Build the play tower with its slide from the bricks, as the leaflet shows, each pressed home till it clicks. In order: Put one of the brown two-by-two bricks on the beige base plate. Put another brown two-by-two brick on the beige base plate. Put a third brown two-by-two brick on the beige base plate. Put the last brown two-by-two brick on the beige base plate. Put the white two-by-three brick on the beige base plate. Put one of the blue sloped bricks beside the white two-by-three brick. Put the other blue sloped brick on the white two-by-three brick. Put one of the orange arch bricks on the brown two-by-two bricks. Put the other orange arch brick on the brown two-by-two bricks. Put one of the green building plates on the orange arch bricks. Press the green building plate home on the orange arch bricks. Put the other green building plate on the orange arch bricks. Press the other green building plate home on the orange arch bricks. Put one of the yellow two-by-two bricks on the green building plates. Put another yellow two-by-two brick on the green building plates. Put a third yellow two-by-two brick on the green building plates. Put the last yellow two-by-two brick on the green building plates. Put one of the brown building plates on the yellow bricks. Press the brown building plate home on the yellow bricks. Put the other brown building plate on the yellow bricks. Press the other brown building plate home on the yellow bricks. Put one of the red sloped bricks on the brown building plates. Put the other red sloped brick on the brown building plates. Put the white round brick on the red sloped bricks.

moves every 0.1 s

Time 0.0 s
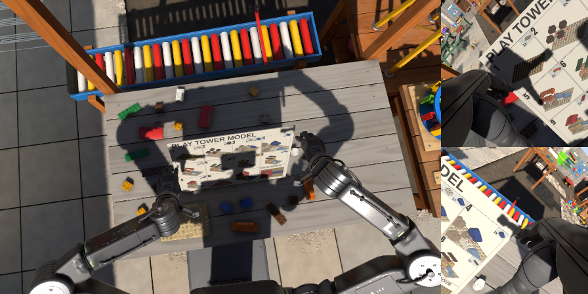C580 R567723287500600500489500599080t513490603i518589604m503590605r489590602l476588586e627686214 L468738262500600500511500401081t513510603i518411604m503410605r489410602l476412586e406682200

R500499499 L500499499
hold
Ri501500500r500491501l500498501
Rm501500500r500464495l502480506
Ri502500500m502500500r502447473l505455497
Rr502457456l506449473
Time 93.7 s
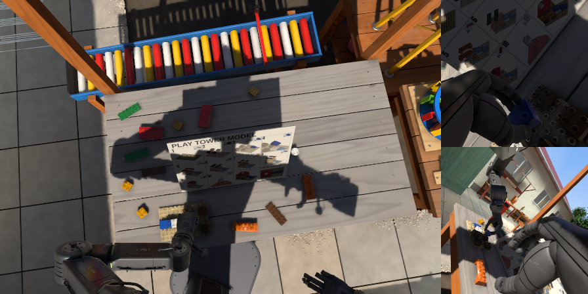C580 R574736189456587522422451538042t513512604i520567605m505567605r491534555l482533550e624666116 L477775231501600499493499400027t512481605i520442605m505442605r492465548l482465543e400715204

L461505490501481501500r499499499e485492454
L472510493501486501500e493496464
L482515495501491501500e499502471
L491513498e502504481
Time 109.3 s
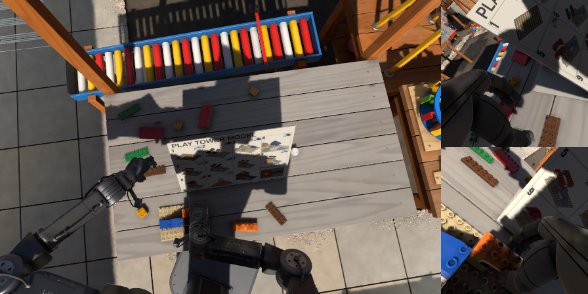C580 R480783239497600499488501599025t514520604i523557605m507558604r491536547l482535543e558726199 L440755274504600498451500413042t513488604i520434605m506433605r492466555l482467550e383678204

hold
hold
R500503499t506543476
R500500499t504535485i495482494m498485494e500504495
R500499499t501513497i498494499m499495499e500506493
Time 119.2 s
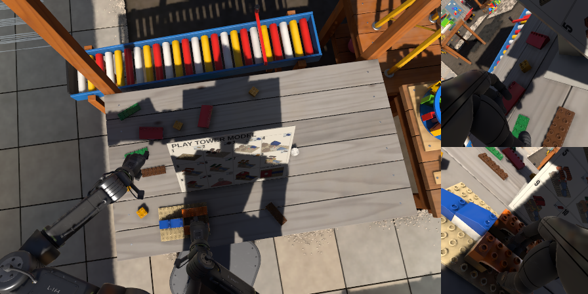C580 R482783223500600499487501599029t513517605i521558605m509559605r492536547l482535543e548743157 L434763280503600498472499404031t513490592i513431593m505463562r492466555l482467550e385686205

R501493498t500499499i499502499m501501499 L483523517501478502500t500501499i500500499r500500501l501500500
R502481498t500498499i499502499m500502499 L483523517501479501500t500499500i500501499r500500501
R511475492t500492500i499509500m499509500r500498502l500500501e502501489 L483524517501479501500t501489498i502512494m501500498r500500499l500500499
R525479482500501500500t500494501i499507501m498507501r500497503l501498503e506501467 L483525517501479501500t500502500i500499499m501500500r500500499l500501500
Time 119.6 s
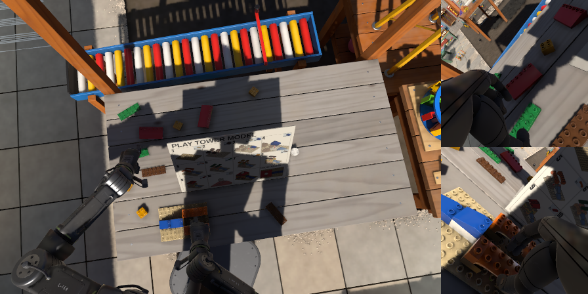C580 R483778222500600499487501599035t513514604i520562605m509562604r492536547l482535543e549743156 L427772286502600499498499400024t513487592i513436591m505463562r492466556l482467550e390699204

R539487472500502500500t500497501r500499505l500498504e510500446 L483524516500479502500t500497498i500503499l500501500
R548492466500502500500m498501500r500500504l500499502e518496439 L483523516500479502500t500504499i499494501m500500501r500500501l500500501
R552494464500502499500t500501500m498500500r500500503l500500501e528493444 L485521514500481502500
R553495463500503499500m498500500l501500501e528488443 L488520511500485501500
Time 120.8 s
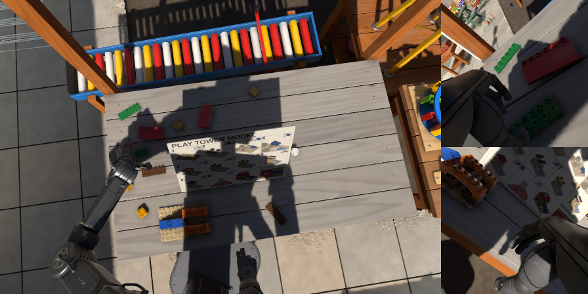C580 R523772195500600499492501600042t513512605i519567606m505567605r492534555l482533550e572732113 L419784294500600499532499405027t513488591i513433591m505463562r492466556l482467550e401715206

hold
L500509499501500500500
L500519498
L500525498501499500500
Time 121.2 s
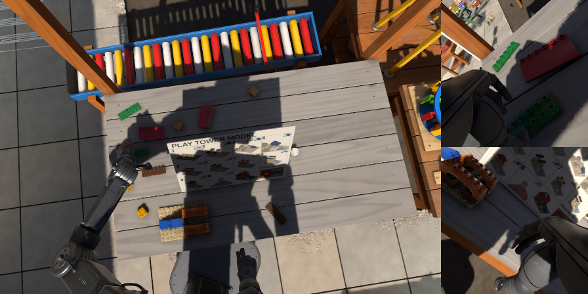C580 R523772195500600499492501600042t513512605i519567606m505567605r492534555l482533550e572732113 L419787294500600500532500405027t513488591i513433591m505463562r492466556l482467550e402717206

L500523499t500497500i500503500
L500517499t501495500i501505500
L500510499
L501504499i500505500
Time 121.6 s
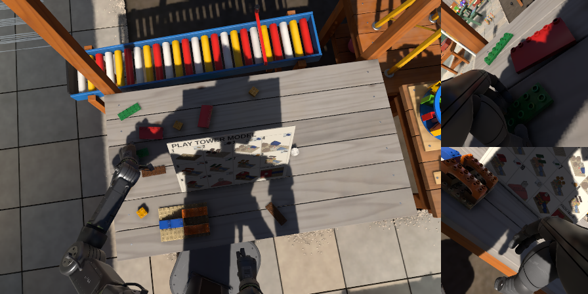C580 R523772195500600499492501600042t513512605i519567606m505567605r492534555l482533550e572732113 L419794294500600500533500405021t514484591i514437591m505463562r492466556l482467550e406720206

Lt500499500i500505500
Li501505500
Li500501500
Li500501499r500500499l500500499
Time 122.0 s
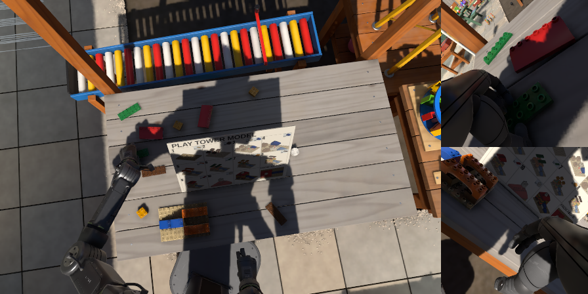C580 R523772195500600499492501600042t513512605i519567606m505567605r492534555l482533550e572732113 L419795294500600500533500406018t514483591i514441592m505463562r492466556l482467550e406721206

L501498499t500496499i500503499m500500498r500500498l500500498
L503488497500502500500t500494498i501506498m500500497r500500497l501500498
L506478493500506500500l501500498
L512475484500512499500t501494498i501507498m500500497r500500498l501500498
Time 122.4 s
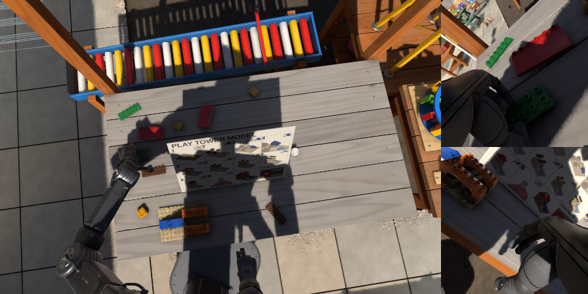C580 R523772195500600499492501600042t513512605i519567606m505567605r492534555l482533550e572732113 L420790293500600500529500404016t514482590i514442591m505463559r492466553l483467548e404719205

L519480476500518499500i501508498r500500498
L523485471499521499500t500494498m500500497r500500498l500500498
L525488470499523499500r500500498l500500498
L525489470499523499500
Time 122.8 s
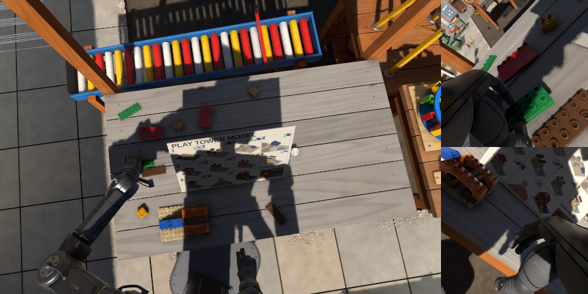C580 R523772195500600499492501600042t513512605i519567606m505567605r492534555l482533550e572732113 L428785283501600500504500400016t514481591i514442592m506463556r492466551l482467546e396711200

L525490470499523498500m500500498r500500498l500499498
L525490470498523498500e483470504
L525491470498523499500e485470507
L525491470498523499500m500499498r500499498l500499499
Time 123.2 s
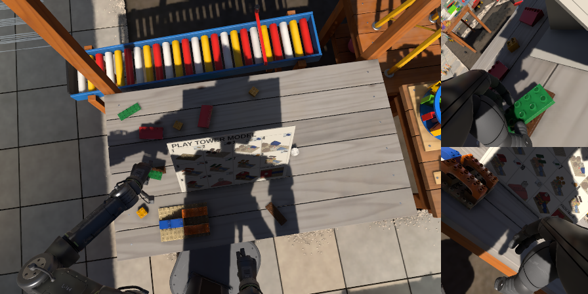C580 R523772195500600499492501600042t513512605i519567606m505567605r492534555l482533550e572732113 L437782273501600498476498403016t514481591i514442592m506463554r492466549l482466544e390701200

L525492470498523499500
L525493470498523499500
L525493470498523499500
L525493470498523499500r499499499l500499499
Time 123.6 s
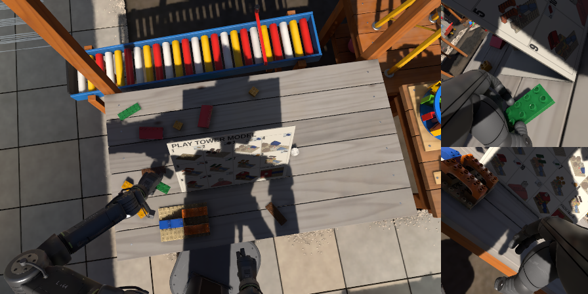C580 R523772195500600499492501600042t513512605i519567606m505567605r492534555l482533550e572731113 L445779262501600496450497414016t514481591i514442592m506462553r492465547l482465543e387693204

L524493470499523499500
L524494470499523500500
L524495470498523500500
L525495470498523500500
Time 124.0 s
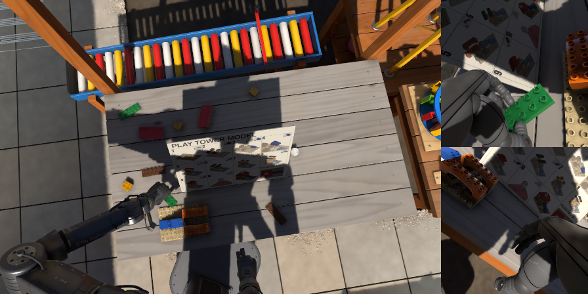C580 R523772195500600499492501600042t513512605i519567606m505567605r492534555l482533550e572731113 L454777252500600494427496431016t514481591i514442592m506462553r491465547l482464542e386687209

L525495471498523500500
L524495471498523500500
L524496470498523500500
L525496470498523500500
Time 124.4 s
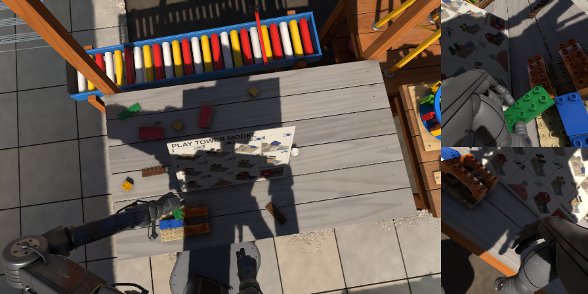C580 R523772195500600499492501600042t513512605i519567606m505567605r492534555l482533550e572731113 L463776242498600492411494454016t514481591i514442592m506462553r491465547l482464542e387686213

L525497470499523500500
L525498471499523500500
L523501472498521501500
L518507479498516501500
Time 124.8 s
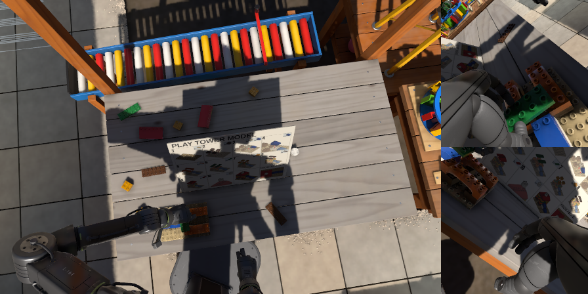C580 R523772195500600499492501600042t513512605i519567606m505567605r492534555l482533550e572731113 L471776232495600492402493480016t514481591i514442592m506462553r491465547l482464542e389691215

L512512486499511500500
L506510493
L503505497
hold
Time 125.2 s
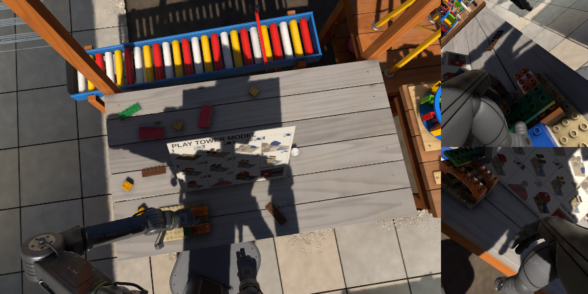C580 R523772195500600499492501600042t513512605i519567606m505567605r492534555l482533550e572731113 L473779229494599492401493487016t514481591i514442592m506462553r491465547l482464542e391696214

hold
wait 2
L500502499500501496500
L499504499500501492500
L499505499
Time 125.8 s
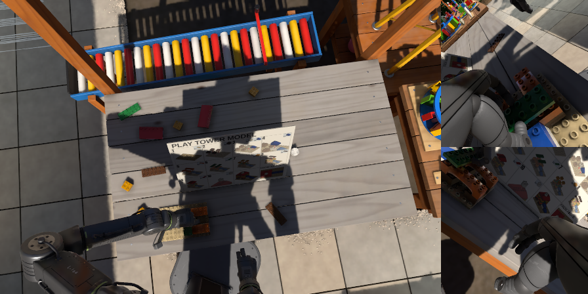C580 R523772195500600499492501600042t513512605i519567606m505567605r492534555l482533550e572731113 L473780229500600492401499488016t514481591i514442592m506462553r491465547l482464542e391695214

L499504499500500496500
L500503499
L501503499
L501504499
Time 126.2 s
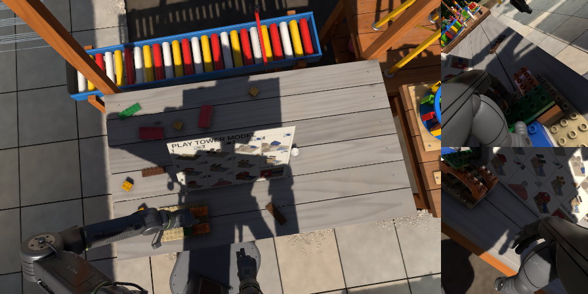C580 R523772195500600499492501600042t513512605i519567606m505567605r492534555l482533550e572731113 L473781229502600492401501488016t514481591i514442592m506462553r491465547l482464542e391695214

L501504500
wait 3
L501500500
hold
hold
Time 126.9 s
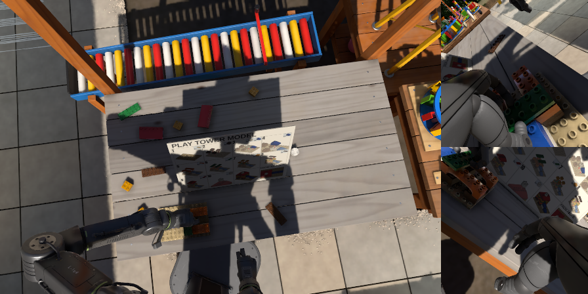C580 R523772195500600499492501600042t513512605i519567606m505567605r492534555l482533550e572731113 L473782229502600492401501488016t514481591i514442592m506462553r491465547l482464542e391696214

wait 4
Lt500494498i502509496r500499500
Li502508496
Lt500497499i501504498
Lt499500500i499500500r500501500
Lt499501500i499499500
Lt499502500i499498500
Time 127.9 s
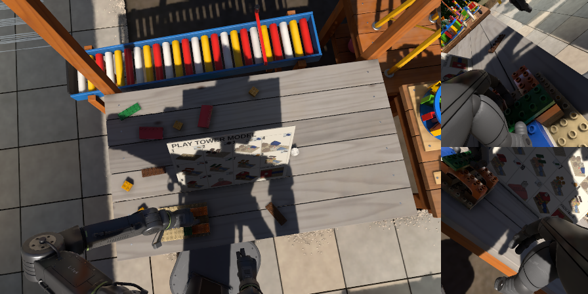C580 R523772195500600499492501600042t513512605i519567606m505567605r492534555l482533550e572731113 L473782229502600492401501488017t514482591i514441592m506462553r491465547l482464542e391696214

Lt500503500i500497500
Lt500504500i500496500
Lt499506500i499493500m500501504r500500501l500501503
Lt499504500m500500505r500501505l500501502
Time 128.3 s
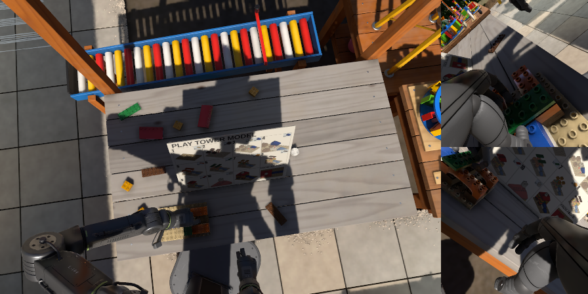C580 R523772195500600499492501600042t513512605i519567606m505567605r492534555l482533550e572731113 L473782229502600492401501488024t514486591i514437592m506463554r491465547l481465543e391696214

Lm500500505r500501504l500501504
Lm500500505l501502505
Lm500501504r500500504
L500500500m500501503r500500504
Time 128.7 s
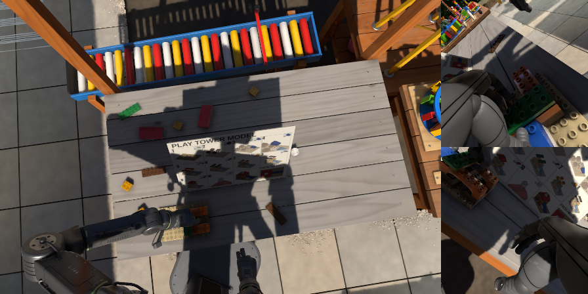C580 R523772195500600499492501600042t513512605i519567606m505567605r492534555l482533550e572731113 L473782229502600492401501488027t513488591i513433592m506463561r491466553l482467549e391696214

L500495500500500499500m500500502l500500501
L500487500r500500502l500500501
L500481500500500497500
L499479500500499496500
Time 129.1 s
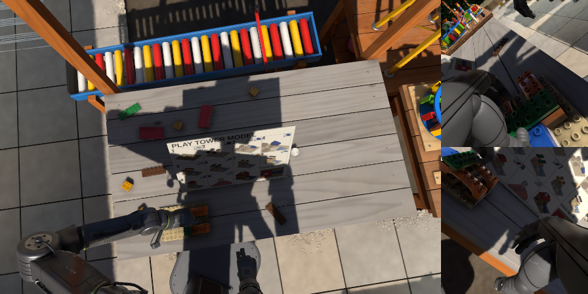C580 R523772195500600499492501600042t513512605i519567606m505567605r492534555l482533550e572731113 L473777229504600492401503488027t513488591i513433592m506463562r492466555l482467550e390693215

L498484500501499496500
hold
L500497499
hold
hold
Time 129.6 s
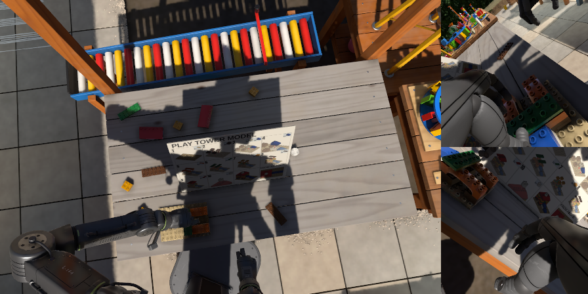C580 R523772195500600499492501600042t513512605i519567606m505567605r492534555l482533550e572731113 L473774229507599493401506487027t513488591i513433592m506463562r492466555l482467550e389688216

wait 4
Lt501500500
Lt514492503i500491503m499500507r500500501
Lt534476500i502476506m498489529r500499517l501502505
Lt543458490i506458497m498450542r497474542l496491527
Lt531447477i508459487m499415518r494430536l488460536
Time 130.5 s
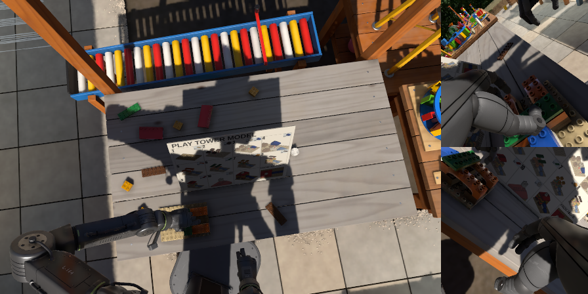C580 R523772195500600499492501600042t513512605i519567606m505567605r492534555l482533550e572731113 L473774229507599493401506487025t537475594i513416598m504460583r492467566l483469554e389688216

Lt504447470i507474486m500425496r494415507l483437519
Lt489463477i505489491m501459483r497443488l485441495
Lt488481489m500488491l493468487
Lt493497501i498508508m500505504r500499499l500489492
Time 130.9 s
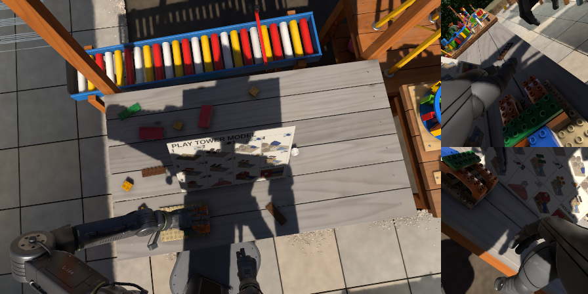C580 R523772195500600499492501600042t513512605i519567606m505567605r492534555l482533550e572731113 L473774229507599493401506487024t552415562i522381583m504376590r485384588l464402576e389688216

Lt496512508i492534522m499539516r501519511l503505504
Lt490525511i492562523m500576500r504562507l507535513
Lt481535506i496567511m502573471r506578476l513562496
Lt473536496i499543501m503545458r505555459l513556471
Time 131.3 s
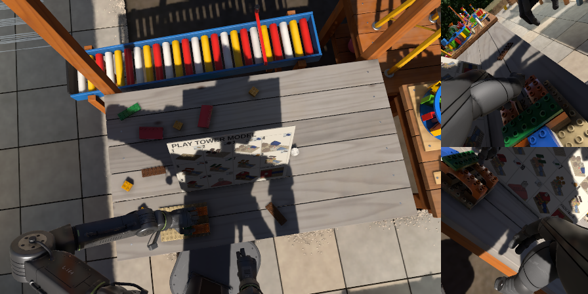C580 R523772195500600499492501600042t513512605i519567606m505567605r492534555l482533550e572731113 L473774229507599493401506487000t539436574i514438608m503450592r489446594l477437587e389688216

Lt481524495i500520497r503521466l504531467
Lt489512495r501503487l504507480
Lt497504498m500501496r500501494l503500494
L501501499t499502499r500500495l501500496
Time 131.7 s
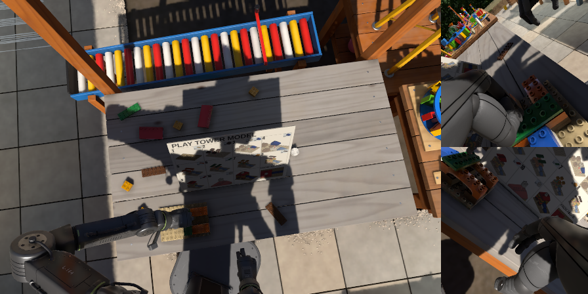C580 R523772195500600499492501600042t513512605i519567606m505567605r492534555l482533550e572731113 L473774229507599493401506487000t520460568i514457605m505464563r492467559l480468554e389688216

L501506499500501499500t498503500i500501500m500500499l501499496
L501511499i500502499
L501516499l500500499
L501517500
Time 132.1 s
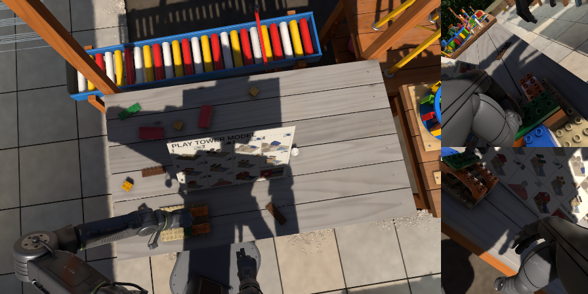C580 R523772195500600499492501600042t513512605i519567606m505567605r492534555l482533550e572731113 L473778229508599492401507488000t518463568i515461604m505464562r492466555l481467550e390691216

L501515499
L499515499i500499500
Lt500499500
Li499496502
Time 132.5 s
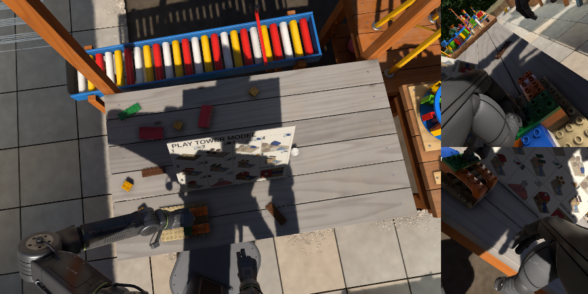C580 R523772195500600499492501600042t513512605i519567606m505567605r492534555l482533550e572731113 L474779229509599493401508488000t518464568i515465603m505464562r492466555l481467550e391693216

Li499495502
hold
Li499494502
L496511498i499493503
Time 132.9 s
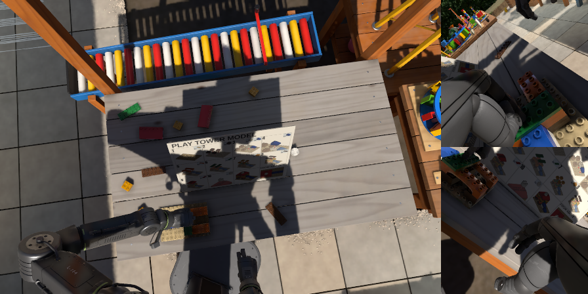C580 R523772195500600499492501600042t513512605i519567606m505567605r492534555l482533550e572731113 L474779229509599493401508488000t518464568i515465603m505464562r492466555l481467550e391693216

L496503498
L497495498i499492503
L498492499i498491503
L500487499500500500500
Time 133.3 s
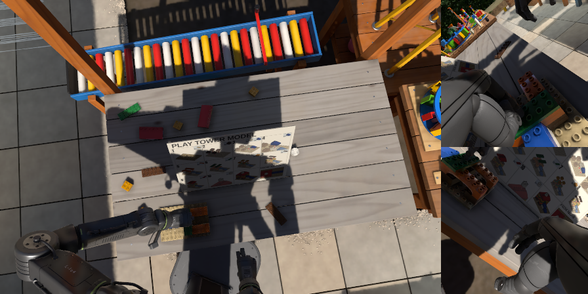C580 R523772195500600499492501600042t513512605i519567606m505567605r492534555l482533550e572732113 L473778229508599492401507488000t518463568i514456606m505464562r492466555l481467550e390691216

L500479499i500499500
L501474499i501503499
L501479499i501504499
hold
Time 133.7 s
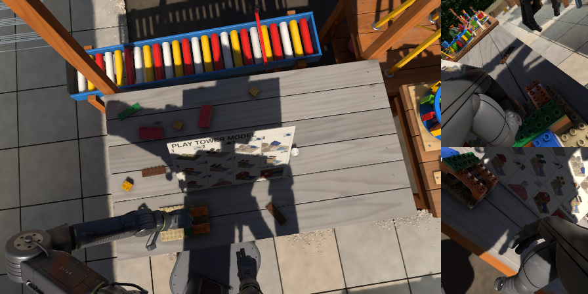C580 R523772195500600499492501600042t513512605i519567606m505567605r492534555l482533550e572731113 L473770229508599492401507488000t518463568i515460605m505464562r492466555l481467550e388685217

hold
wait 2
Lt500500502i499497501
Lt499502516i498484503
Lt497518533i498467503
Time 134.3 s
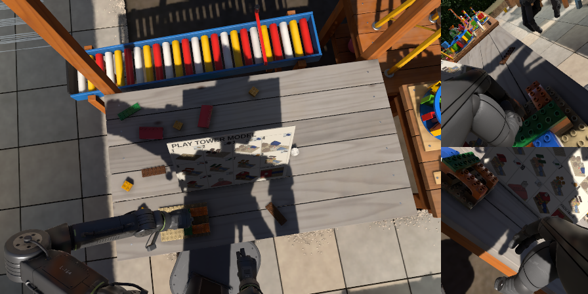C580 R523772195500600499492501600042t513512605i519567606m505567605r492534555l482533550e572731113 L473770229508599492401507488000t518463572i514455606m505464562r492466555l481467550e388684217

Lt496538533i499459499l501500500
Lt497542519i500465496
Lt498532504
hold
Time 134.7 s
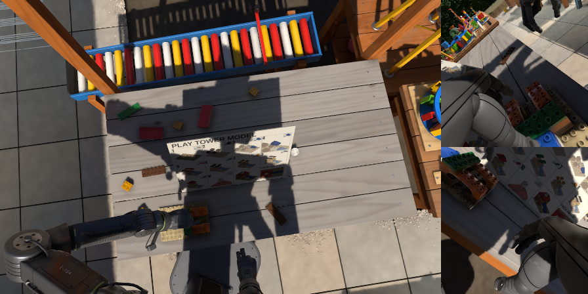C580 R523772195500600499492501600042t513512605i519567606m505567605r492534555l482533550e572731113 L473770229508599492401507488053t514504605i513413605m505464562r492466555l482468550e388684217

hold
R503500499501500500500 L499499502500499500500
R513498497503500500500 L494494510500495500500
R525496493506499501500 L488488521500489500500
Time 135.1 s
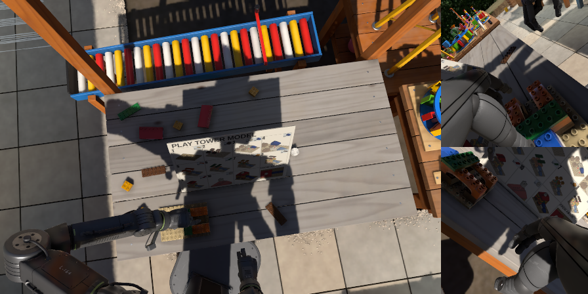C580 R524772195500600500492500600042t513512605i519567606m505567605r492534555l482533550e574731113 L472769230509599492401507486060t513510603i513411604m505464562r492466555l482468550e388683217

R538495490510498501500 L482482530501484501500
R548494487512498501500 L479478537501480501500
R554493486514498501500 L477476540501479501500
R558492485514498501500 L476476542501478501500
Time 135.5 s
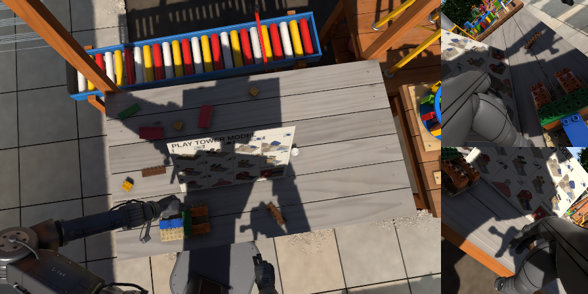C580 R540770192499599514491486599042t513512605i519567606m505567605r492534555l482533550e591718106 L465762243509599495407507464060t513510603i513411604m505464562r492466555l482468550e387670220

R559491485515497501500e548437483 L475477543500478502500
R558491485515497502500 L475477543500477502500
R554492486515496502500 L475478543500477502500
R551494486513497501500e487461467 L475478543501477501500
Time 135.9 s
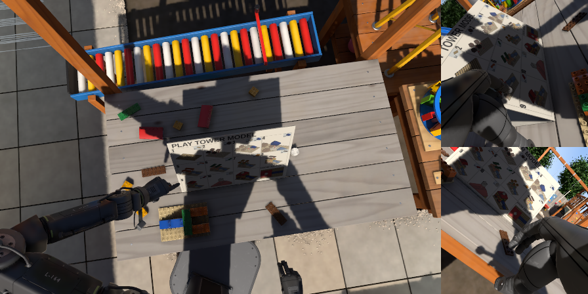C580 R560766188495595532488468594042t513512605i519567606m505567605r492534555l482533550e604696099 L456754258508600497420505440060t513510603i513411604m505464562r492466555l482468550e387660219

R545501485510498500500e476477469 L474479542501477501500
R536506486507499500500e518476506 L474478542501477501500
R522507491505499500500e530483520 L474479543500478502500
Re526489519 L476479544500478502500
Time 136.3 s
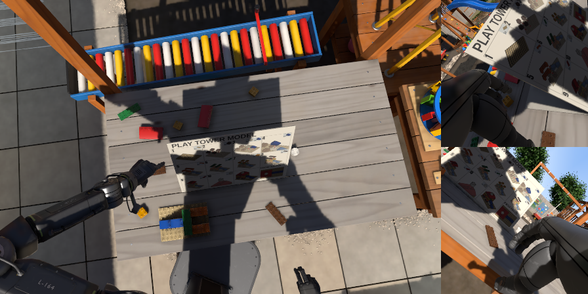C580 R573767184493591541485458590042t513512605i519567606m505567605r492534555l482533550e607687097 L446746273507600500440504420060t513510603i513411604m505464562r492466555l482468550e387654218

R504501500 L476480545500478502500
L475480543500477502500
L474480542500478502500
L474481542500478501500e501507505
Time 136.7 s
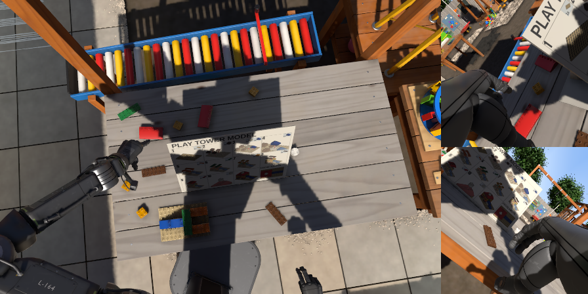C580 R574767184493590543485457589042t513512605i519567606m505567605r492534555l482533550e609686098 L437739289505600500464502407060t513510603i513411604m505464562r492466555l482468550e388654219

L475481543500478501500e501513506
L475481543500477502500
L476482543500477502500
L475482543501478502500
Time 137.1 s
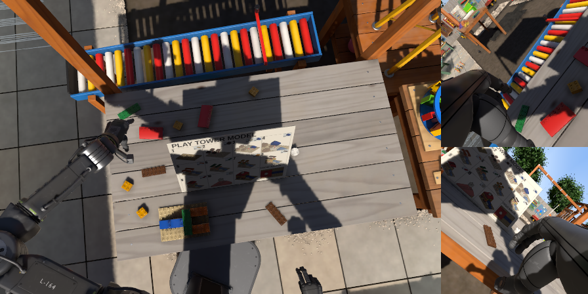C580 R574767184493590542485457589042t513512605i519567606m505567605r492534555l482533550e609686098 L428733304503600501491501400060t513510603i513411604m505464562r492466555l482468550e388660221

L474483543500478502500
L473483543500477502500
L474485542499477502500
L476486542500478502500
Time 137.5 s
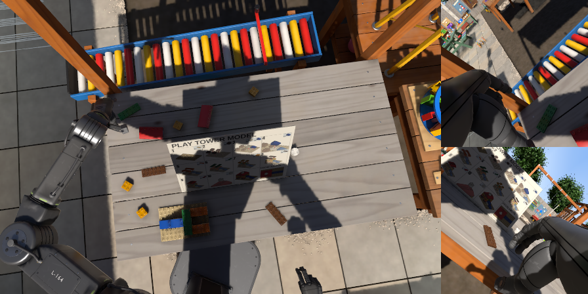C580 R574767184493590543485457589042t513512605i519567606m505567605r492534555l482533550e609686098 L418727320502600500518500402060t513510603i513411604m505464562r492466555l482468550e392681226

L479489538500480502500
L483491533500483502500
L489495521500489501500
hold
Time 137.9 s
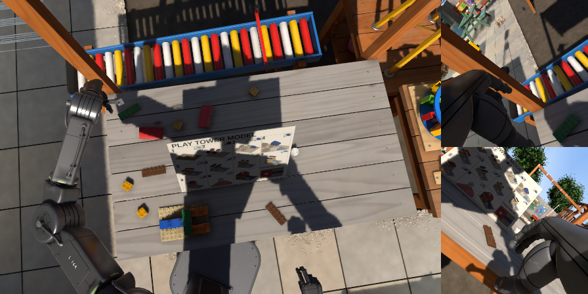C580 R574767184493590542485457589042t513512605i519567606m505567605r492534555l482533550e609686098 L411724332501600499539499408060t513510603i513411604m505464562r492466555l482468550e403690237

hold
hold
hold
hold
